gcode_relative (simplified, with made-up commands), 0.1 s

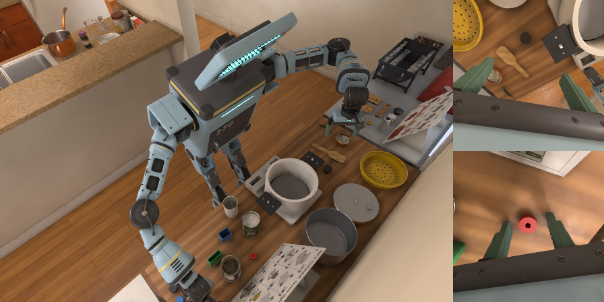R 489 -516 18, 0 0 -100, 53 -85 0, 54. L 439 321 311, 0 -1 -100, -71 -71 0, 105. Base. Camera 737 -514 1209, -50 36 -79, 65 75 -7

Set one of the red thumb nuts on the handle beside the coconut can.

T1 G91 G1 X0.1 Y0.0 Z-0.8
